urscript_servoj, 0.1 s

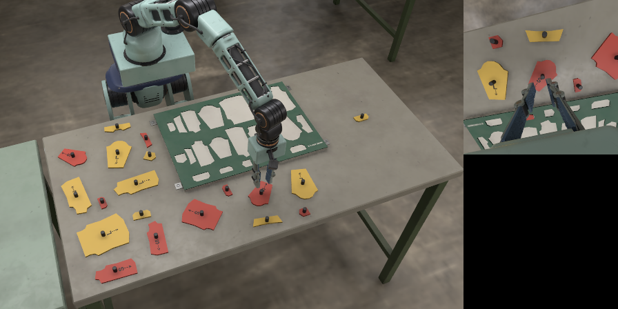R joints -20 55 -1 66 1 59 15, 624 213 51, -1 0 -100, 7 -100 0, 30. Torso joints 397. Base. Camera 1439 -222 1222, -61 24 -76, 35 93 2
servoj([-0.3485, 0.9686, -0.0097, 1.1546, 0.0123, 1.0234, 0.2675])
rq_move(200)
set_torso([0.397])
set_base([0.000, 0.000, 0.0000])

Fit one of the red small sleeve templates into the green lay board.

servoj([-0.3309, 0.9928, -0.0086, 1.1283, 0.0082, 1.0128, 0.2417])
set_base([0.000, 0.000, -0.0003])
